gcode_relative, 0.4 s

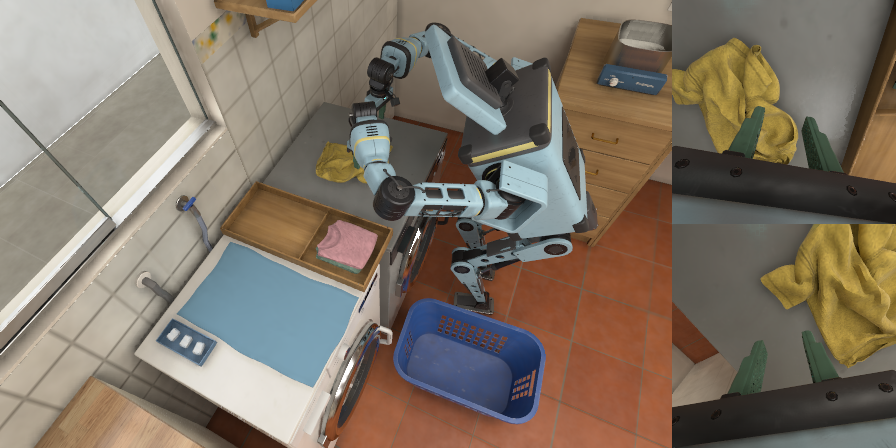R 532 -96 982, 7 1 -100, 40 92 4, 41. L 536 122 983, 8 1 -100, 39 92 4, 44. Base. Camera 244 1070 2023, 24 -53 -82, -95 -28 -10

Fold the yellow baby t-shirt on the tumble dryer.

T1 G91 G1 X-38.0 Y2.5 Z3.6 A-0.7 B2.2 C12.8 S44.3
T2 G91 G1 X-38.3 Y-2.3 Z3.6 A-0.3 B2.4 C12.8 S44.0
